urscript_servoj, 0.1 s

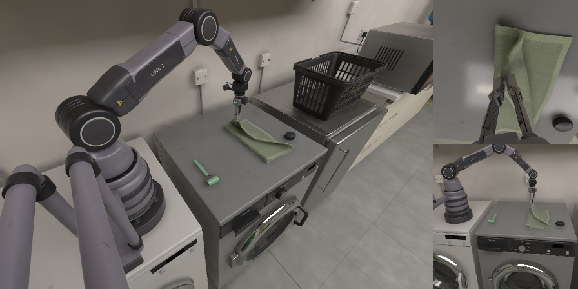R joints -13 63 74 0 44 -99, 532 122 94, -1 0 -100, 93 37 -1, 4. Camera 28 -431 575, 43 62 -66, 82 -57 0
servoj([-0.2239, 1.0992, 1.2918, 0.0060, 0.7594, -1.7256])
rq_move(243)

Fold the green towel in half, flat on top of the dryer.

servoj([-0.2325, 1.1791, 1.0748, 0.0033, 0.8965, -1.8512])
rq_move(255)
